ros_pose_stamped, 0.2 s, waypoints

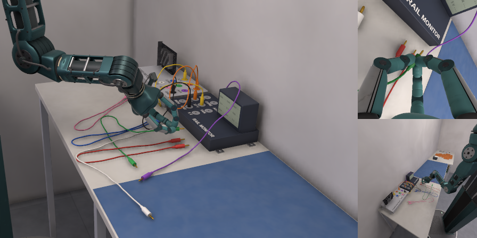R 330 -346 66, 52 -50 -69, -35 -86 36, 3, tips 0 -13 152, 4 2 149, -11 7 152. Base. Camera -589 -1072 677, 71 54 -45, 63 -77 6
pose: {position: {x: 0.3296, y: -0.3460, z: 0.0661}, orientation: {x: 0.913, y: -0.111, z: 0.313, w: 0.237}}
gripper: {position: 0.0034}
thumb: {thumb_x: 0.0000, thumb_y: -0.0128, thumb_z: 0.1515}
index: {index_x: 0.0035, index_y: 0.0020, index_z: 0.1490}
middle: {middle_x: -0.0113, middle_y: 0.0065, middle_z: 0.1518}
base: {forward: 0.0000, left: 0.0000, turn_left: 0.000}

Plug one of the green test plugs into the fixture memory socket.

pose: {position: {x: 0.3560, y: -0.3465, z: 0.0695}, orientation: {x: 0.922, y: -0.007, z: 0.334, w: 0.197}}
gripper: {position: 0.0000}
thumb: {thumb_x: 0.0000, thumb_y: -0.0068, thumb_z: 0.1495}
index: {index_x: 0.0020, index_y: 0.0013, index_z: 0.1480}
middle: {middle_x: -0.0055, middle_y: 0.0017, middle_z: 0.1487}
base: {forward: -0.0001, left: 0.0000, turn_left: 0.000}
